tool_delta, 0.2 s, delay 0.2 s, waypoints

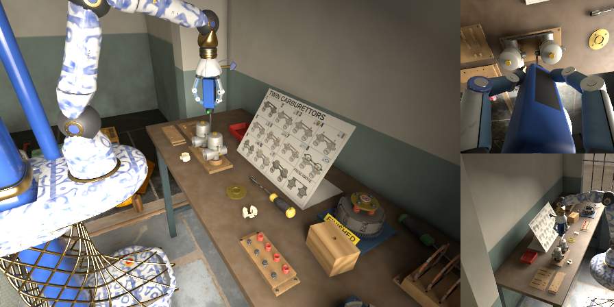R -71 309 881, 0 100 0, -18 0 -98, 40, tips 0 -26 144, 25 14 145, -26 14 145. Base. Camera 1410, 1 52 85, 100 -2 0

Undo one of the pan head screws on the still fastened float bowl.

R480475499500500500486t500528485i462478474m539478473 B500501500
